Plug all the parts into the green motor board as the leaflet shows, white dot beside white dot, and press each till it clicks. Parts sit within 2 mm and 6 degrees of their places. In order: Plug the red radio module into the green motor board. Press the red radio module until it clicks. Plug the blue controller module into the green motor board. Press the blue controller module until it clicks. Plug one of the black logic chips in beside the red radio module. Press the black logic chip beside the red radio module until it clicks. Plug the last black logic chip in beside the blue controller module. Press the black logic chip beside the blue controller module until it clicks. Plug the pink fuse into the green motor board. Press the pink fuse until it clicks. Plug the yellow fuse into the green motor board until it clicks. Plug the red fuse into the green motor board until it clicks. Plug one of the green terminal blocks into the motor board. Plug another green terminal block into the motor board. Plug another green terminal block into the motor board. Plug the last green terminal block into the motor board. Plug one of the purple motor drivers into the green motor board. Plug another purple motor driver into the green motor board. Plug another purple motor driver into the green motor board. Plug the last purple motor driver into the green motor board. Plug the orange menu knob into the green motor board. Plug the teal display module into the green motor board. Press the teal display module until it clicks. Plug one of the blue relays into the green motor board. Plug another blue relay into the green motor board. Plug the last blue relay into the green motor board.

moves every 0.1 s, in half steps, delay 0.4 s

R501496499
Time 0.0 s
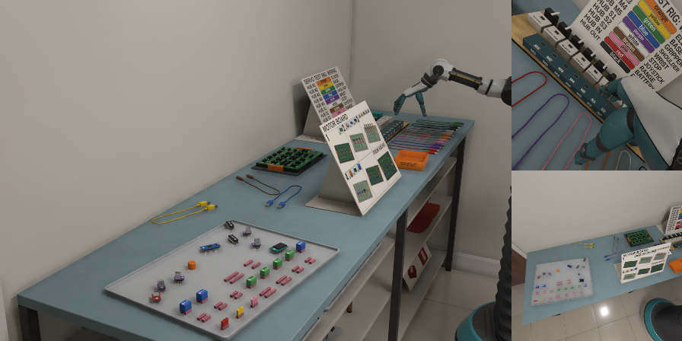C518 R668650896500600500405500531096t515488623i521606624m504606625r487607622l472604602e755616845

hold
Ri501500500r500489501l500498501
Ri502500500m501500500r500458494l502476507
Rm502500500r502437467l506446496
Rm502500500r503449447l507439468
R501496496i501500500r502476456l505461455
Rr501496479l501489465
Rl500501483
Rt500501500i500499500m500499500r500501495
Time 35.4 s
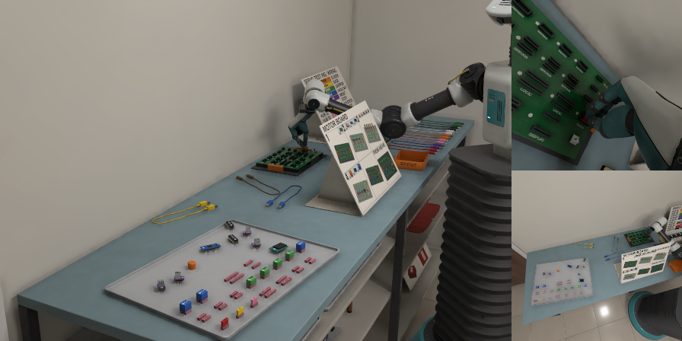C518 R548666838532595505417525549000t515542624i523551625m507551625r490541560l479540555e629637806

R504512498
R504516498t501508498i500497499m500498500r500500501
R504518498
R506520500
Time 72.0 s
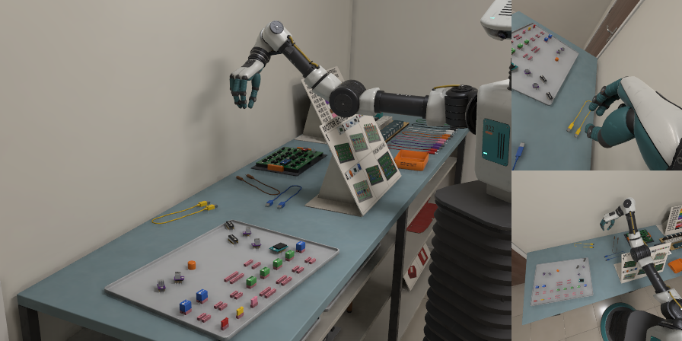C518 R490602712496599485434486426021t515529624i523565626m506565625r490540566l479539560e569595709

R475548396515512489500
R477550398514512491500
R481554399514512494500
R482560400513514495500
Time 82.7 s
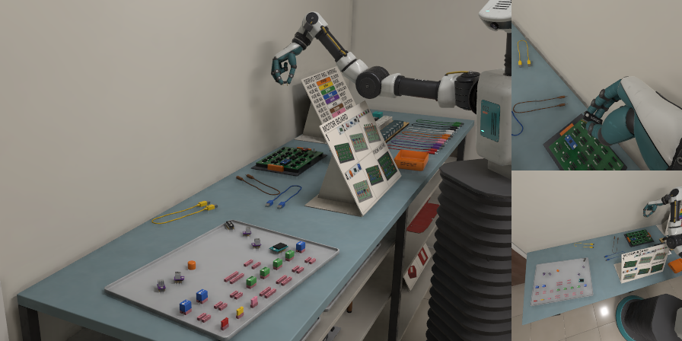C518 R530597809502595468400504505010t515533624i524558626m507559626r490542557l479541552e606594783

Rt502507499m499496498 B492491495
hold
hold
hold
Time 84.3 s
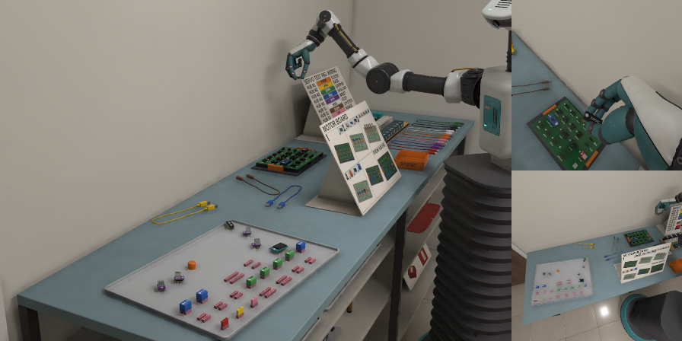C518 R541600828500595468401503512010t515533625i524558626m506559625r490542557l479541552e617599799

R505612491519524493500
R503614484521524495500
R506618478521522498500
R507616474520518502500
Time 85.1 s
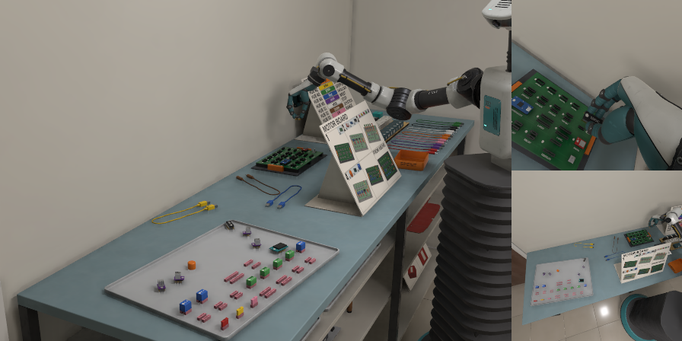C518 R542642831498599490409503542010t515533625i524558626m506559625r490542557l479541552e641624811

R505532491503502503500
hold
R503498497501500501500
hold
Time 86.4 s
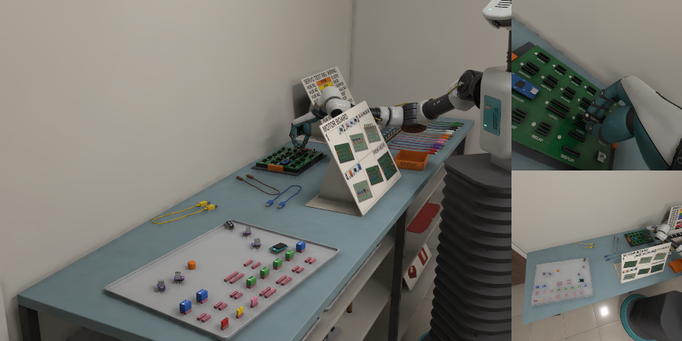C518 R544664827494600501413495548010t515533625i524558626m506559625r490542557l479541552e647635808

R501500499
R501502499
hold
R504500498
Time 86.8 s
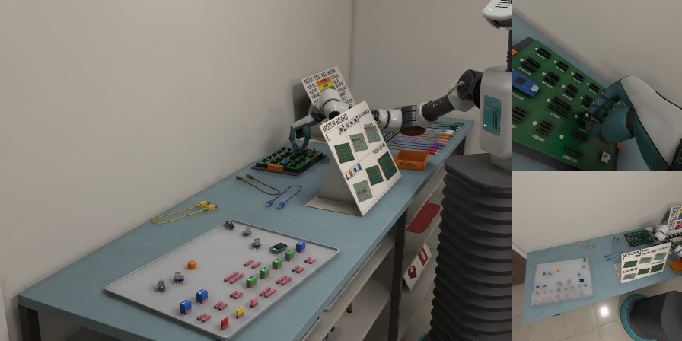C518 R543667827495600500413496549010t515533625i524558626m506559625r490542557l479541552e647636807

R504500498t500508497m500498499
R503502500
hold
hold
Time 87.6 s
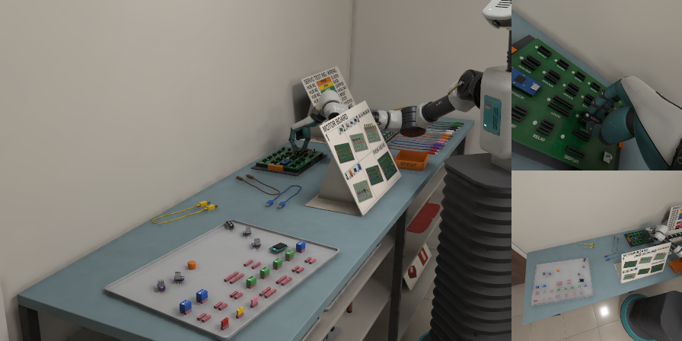C518 R543668827495600500413496549010t515533624i523558626m506559625r490542557l479541552e647637807

Rt500497500i500503500m500504500
hold
Ri500502500
R503490497t500501500i500503500m500501500r500500502l500500502
R503484497t500501500r500497503l500500503
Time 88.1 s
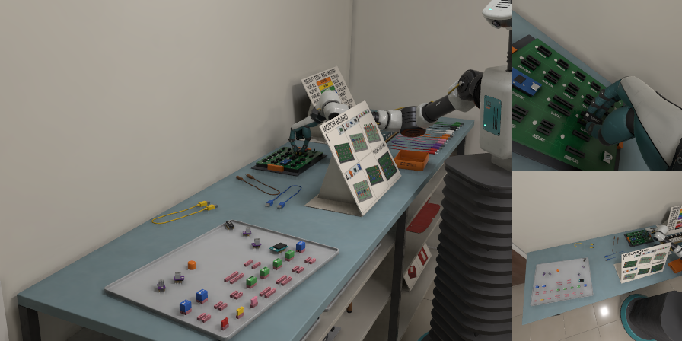C518 R543668827495600500413496549013t515531624i524559626m506560625r490542557l479541552e647637807

R503476497r500499506l500499503
R501470499
R501472499l500500502
R501480499r500500502l500500502
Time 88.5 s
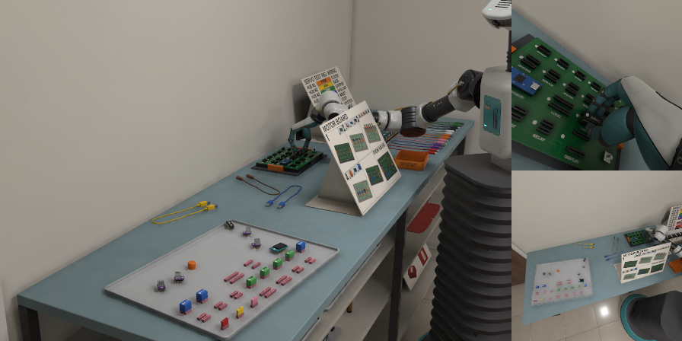C518 R543668827495600500413496549018t515530624i524563626m506563625r490542559l478541553e647636807

Rr500500502
Rl500500502
Rr500500501
Rl501500501
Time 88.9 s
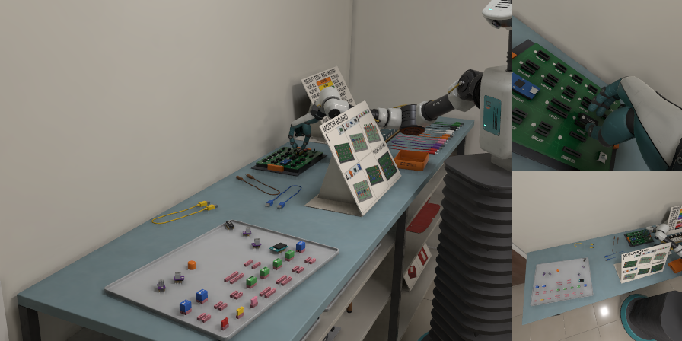C518 R543664827495600500413496549018t515531624i524564626m506563625r490541564l478540557e646635808

hold
R503496500
Rl500499501
R501496501
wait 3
R501496499500500494500t500504500i500493499m500495500
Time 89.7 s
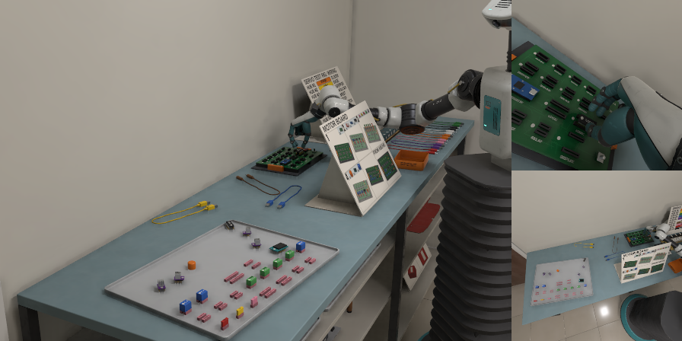C518 R543664827495600500413496549018t515531624i524564626m506563625r490540566l478540559e646635808

R501496499498498487500
R499496499494498483500t500504500i500494500m500495500
R497496497494498483500t500504500i500496500m500495500
R500494497497500489500i500496500m500495500
R501496496t500504500i500494500m500495500
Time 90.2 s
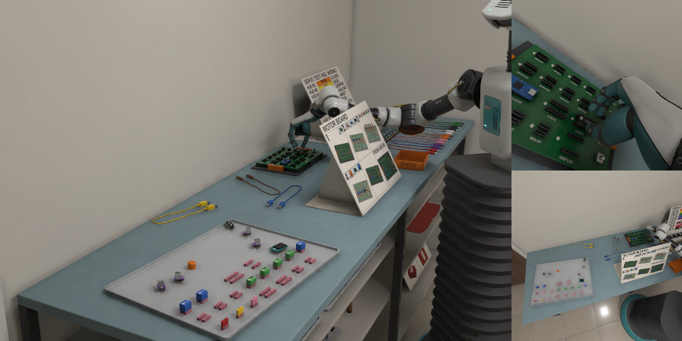C518 R543664828499600499413499549011t515533624i524559625m506560625r490540566l478539560e644635806

R504498498t500504500i500495500m500495500
R504502498t500504500
R503506500t500504500
R501506499t500501499i499498499m500499499
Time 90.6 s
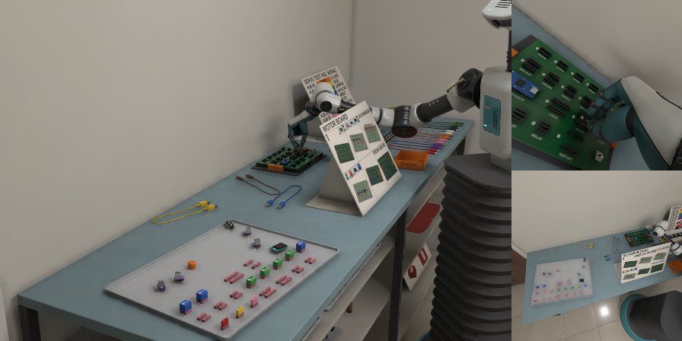C518 R543664827507600496413508548003t515537624i524555625m506555626r490540566l478539560e638636802

R501506499t501506498i499496499m500496498r500500499l501500499
R503504497t501511496i498494498m500494497r500500497l501500497
R504506498t500504499i499498499m500498499
R504508498r500500497l501500497
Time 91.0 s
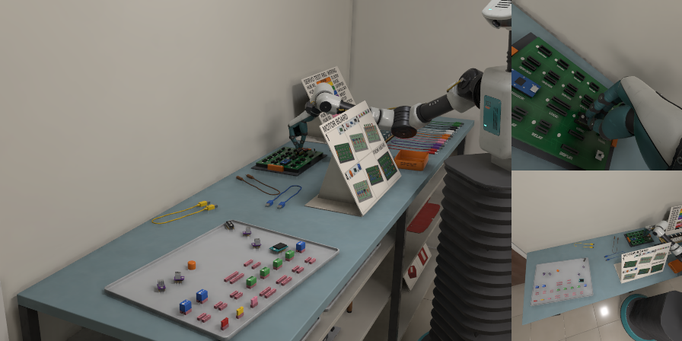C518 R543665827507600496413508548000t515540624i524551626m506551626r490540566l478539560e638636802

R504510498r500500497l500500498
R504514498t501505498i500497499m500498499r500501498l500501498
R504516498t501511496i499495498m500496498r500501498
R504518498t501514495i498493498m499495498r500501498l500501498
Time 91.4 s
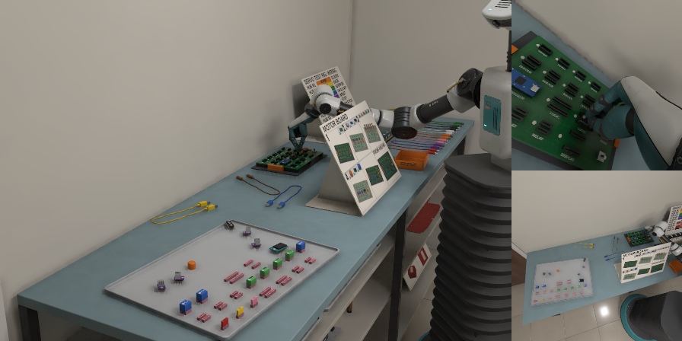C518 R543666827506600497413507548000t515541624i523550625m506549625r490540563l479539557e638637802

R504520498r500501497l500501498
R506522500l500501498
Rt501510496r500501498l500501498
R506516500t501509497i499496498m500497499
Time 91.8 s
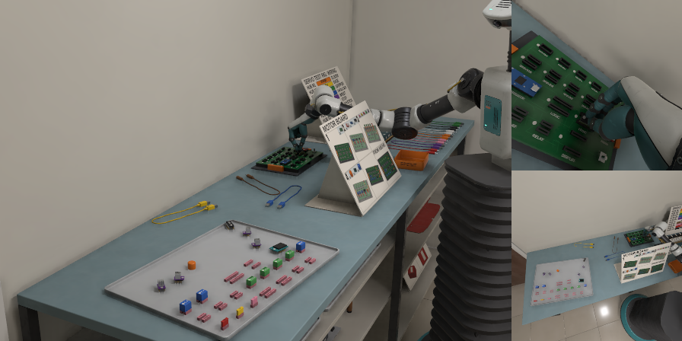C518 R543667827506600497413507548000t515541624i524550625m506548623r490541560l479540555e638637801

Rt501510497
Rt502511496i499495498m500496498
R504508498t502513496i499495498
R504502498t502513495r499501499
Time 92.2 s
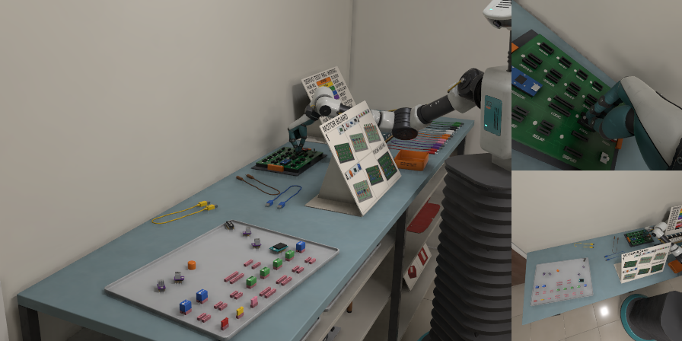C518 R543668827506600497413507548000t515542624i523549625m505548624r490542557l478541552e638637801

R504494498
R504484498t501511496i499496498m500497498
R504474498
R504462498i499497498
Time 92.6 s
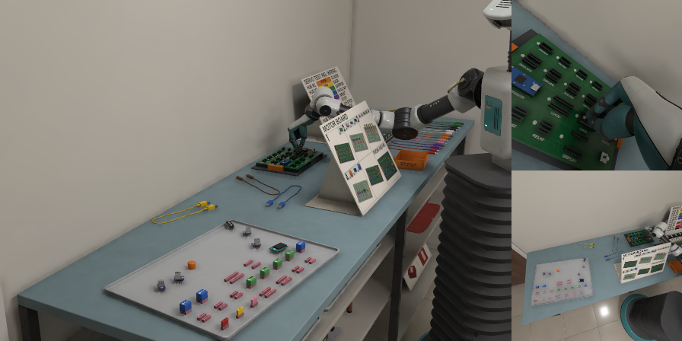C518 R543668827506600497413507548000t515542624i523548625m505548624r490542557l478542552e638637801

R503458497t502510496
R503460497
R503474497t502511496r500500501
R503486500t502513495i498496498m500495498r500499500
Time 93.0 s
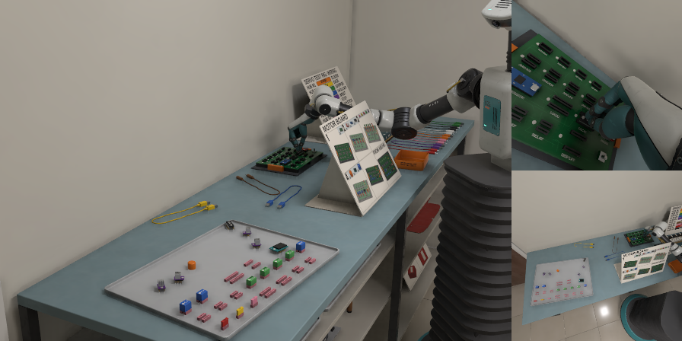C518 R543665827507600496413508548000t515542624i524547625m506549624r490543556l478542552e638636802

Rr500500499
Rt501505499i499500500m500499500r500501498l500501498
Rt500503499i500502500m500501500r500501500l501500500
R503496497i501502500r500499502l501499502
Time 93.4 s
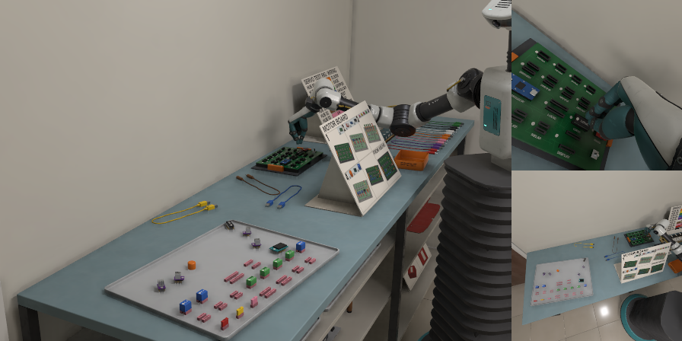C518 R543660827507600497413508548000t515542624i524547625m506549624r490543557l478542552e637634803

Rt500503499r500499504l501498503
Rr500499503l500499503
R504486498t500502499i501504501m500501500l501500502
R507466498499500501500t500496500i501508501m500506501r500499503l500500502
R514440496497504503500t500490500i501510500m500512501r500499505
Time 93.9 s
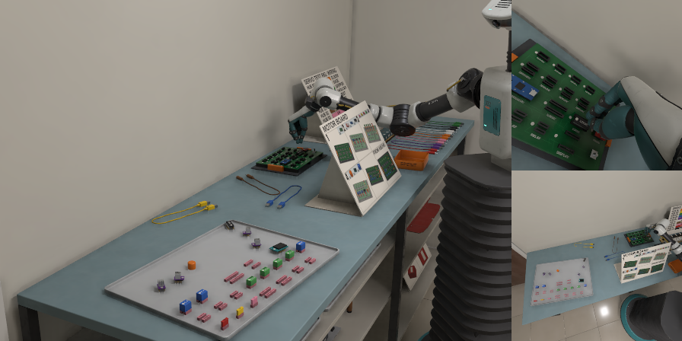C518 R543659827507600497413508548000t514541624i523548625m506550625r490542557l479541552e637634803

R524418492493506505500t500489500i501511500m500513500r500500504l501498503
R534408480490506505500i500509499r500500502l501498503
R539402466487502505500i500509500m500504500r500500502l501499503
R539406451486496504500t501500500i499505500l500500502
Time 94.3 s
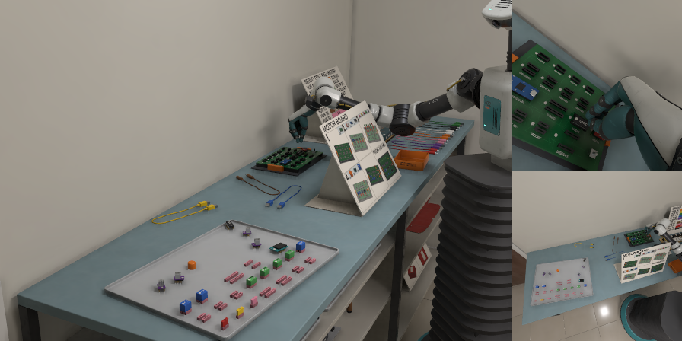C518 R543656827506600496413508548000t514539624i524550626m506553625r490541561l479541555e638632805

R537406442486488501500
R531414445489482498500r500499501
R525422455491480498500
R516444471493484499500
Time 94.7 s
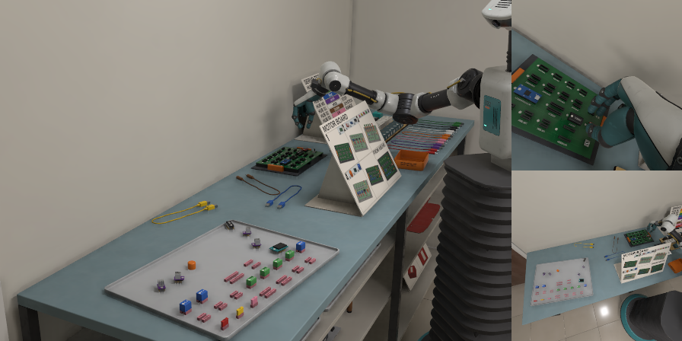C518 R550638821503599489414508550019t514530624i524563625m506564625r490541565l479539559e645619815

R508468485497490500500
hold
hold
hold
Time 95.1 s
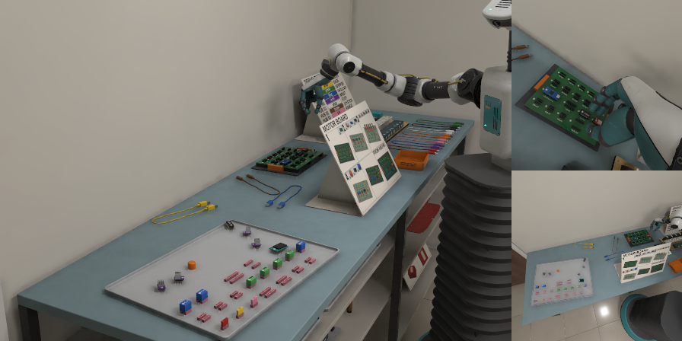C518 R554625813505599484409511540019t515530624i523564625m506564625r490540566l479539559e648609819

hold
hold
B503504502
B508512504
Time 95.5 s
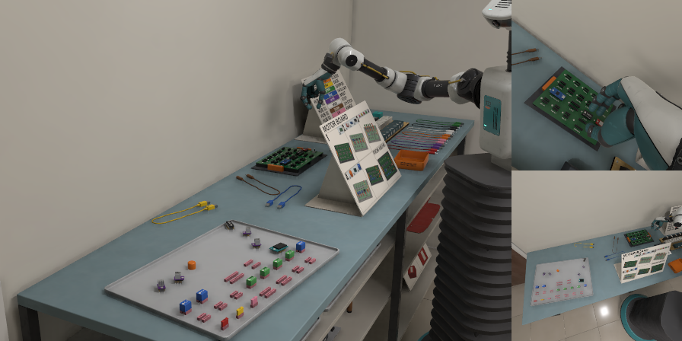C518 R555623812505598483408511538018t515530624i523564625m506564625r490540566l479539559e648608820

R500496494500500500500 B514522507
B519531511
B524539514
B528546516
R499498499 B531551518
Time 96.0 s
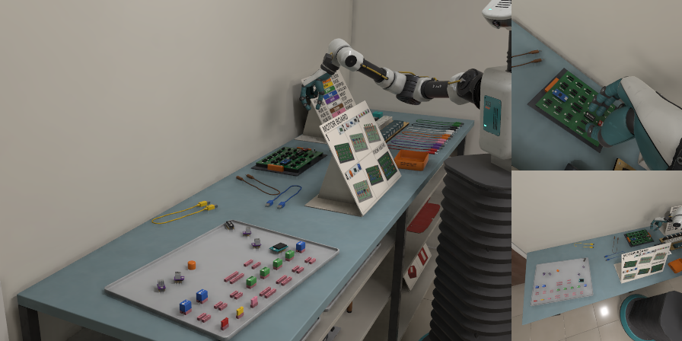C518 R552623807505598483408511537018t515530624i523564625m506564625r490540566l479539559e644608814

B534555520
B536558521
B537561522
B536560522
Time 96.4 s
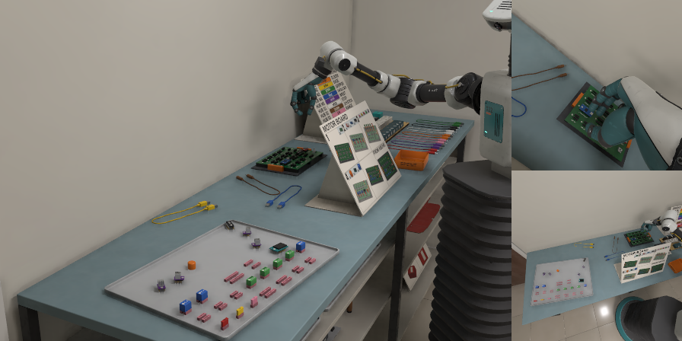C518 R540623779506598483406511532018t515530624i523564625m506564625r490540566l479539559e633608791

B535558521
B534555519
B531551518
B527545516
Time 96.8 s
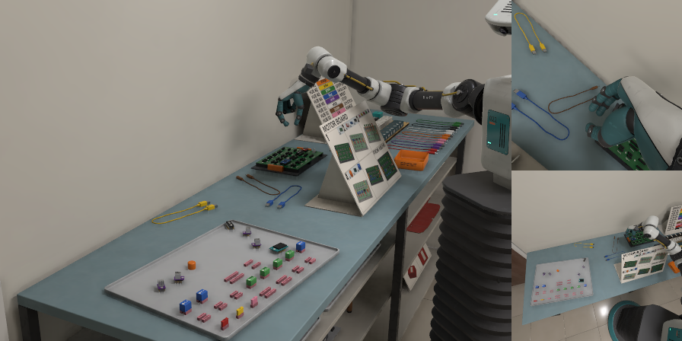C518 R524623736507598484404511526018t515530624i523564625m506564625r490540566l479539559e618608760

B523538514
B519530511
B514522508
B508513504
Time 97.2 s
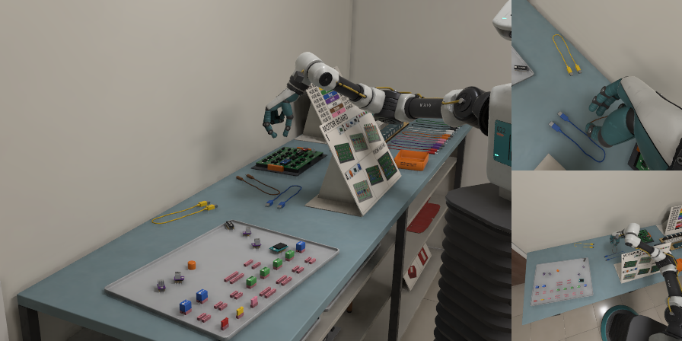C518 R515623705508598485403512521018t515530624i523564625m506564625r490540566l479539559e607608732

hold
hold
hold
hold
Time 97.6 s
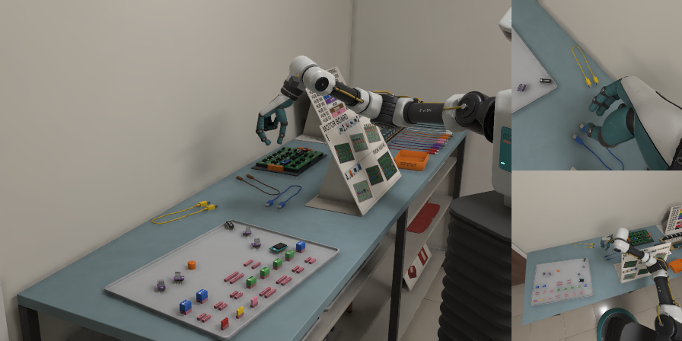C518 R512623693509598485403512519018t515530624i523564625m506564625r490540566l479539559e602607719

hold
hold
hold
hold
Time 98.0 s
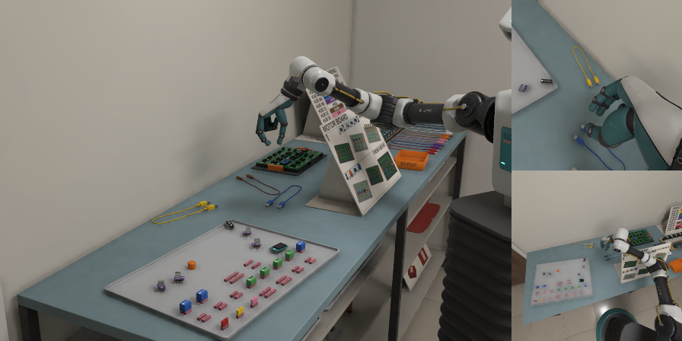C518 R512623693508598484403511519018t515530624i523564625m506564625r490540566l479539559e602608719

R496514478503494503500
R489532452507488504500
R476548422509482508500
R464550411508480510500
